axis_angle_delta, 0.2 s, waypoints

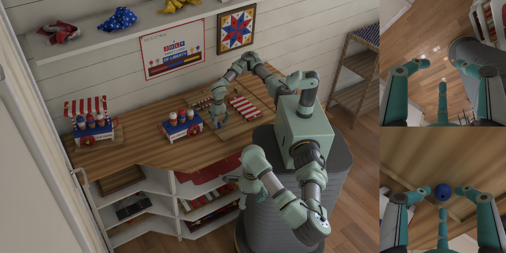R 361 -368 42, 0 0 -100, -67 74 0, 55, tips 0 -36 147, 30 18 146, -31 18 147. L 304 336 278, 0 0 -100, 42 -91 0, 60, tips 0 38 147, 33 -18 146, -33 -19 147. Base. Camera 496 1109 1395, 1 -73 -68, -100 2 -4

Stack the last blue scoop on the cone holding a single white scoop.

right position: 0.0 -0.1 -1.6; rotation: 0.94 0.35 0.03 0.3; gripper: 5.5; thumb: 0.0 0.0 0.0; index: 0.1 0.1 0.1; middle: 0.0 0.0 0.0
left position: 0.0 0.0 0.0; rotation: -0.99 -0.11 0.05 0.1; gripper: 6.0; thumb: 0.0 0.0 -0.1; index: 0.0 0.0 0.0; middle: 0.0 0.1 0.0
base: 0.0 0.0 0.0
